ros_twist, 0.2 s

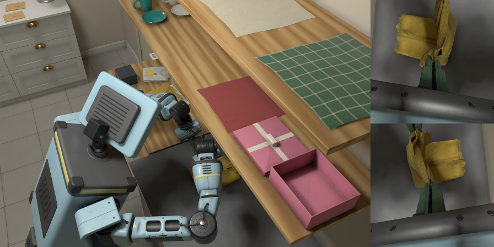R 554 -72 202, 23 31 -92, 97 1 25, 3. L 549 53 185, 21 -31 -92, -97 0 -23, 4. Base. Camera 83 -955 1449, 27 65 -71, 91 -40 -2

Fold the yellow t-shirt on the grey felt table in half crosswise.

right_twist: {linear: {x: 0.105, y: 0.002, z: -0.018}, angular: {x: 0.00, y: -0.07, z: 0.00}}
right_gripper: {position: 0.006}
left_twist: {linear: {x: 0.094, y: -0.002, z: -0.014}, angular: {x: 0.00, y: -0.10, z: 0.00}}
left_gripper: {position: 0.000}
cmd_vel: {linear: {x: 0.000, y: 0.000}, angular: {z: 0.00}}
